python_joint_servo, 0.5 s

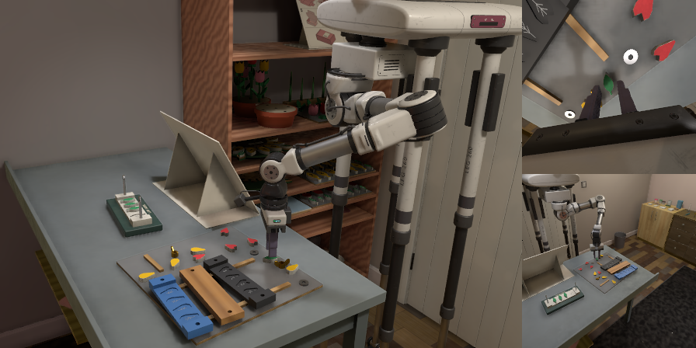R joints -85 103 113 130 -85 -64 -25, 562 150 46, 0 0 -100, -33 -94 0, 28. Torso joints 680. Base. Camera 1135 1133 677, -45 -82 -35, -88 47 3
arm.servo_j([-1.479, 1.796, 1.968, 2.275, -1.489, -1.126, -0.431])
arm.gripper.move(0.028)
torso.move(0.680)
base.move(0.000, 0.000, 0.000)

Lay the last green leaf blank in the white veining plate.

arm.servo_j([-1.472, 1.781, 1.989, 2.268, -1.463, -1.121, -0.440])
